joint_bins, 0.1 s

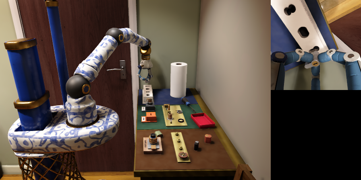R joints -57 49 3 61 -2 70 -64, 375 502 88, 0 -1 -100, -54 84 -1, 11, tips 0 -14 132, 12 6 132, -12 6 132. Torso joints 458. Base. Camera 368 -919 554, -5 93 -35, 100 4 -4

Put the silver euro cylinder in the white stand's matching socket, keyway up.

128 129 128 127 128 128 128 0 128 128 128 128 128 128 128 128 128 128 128 128 128
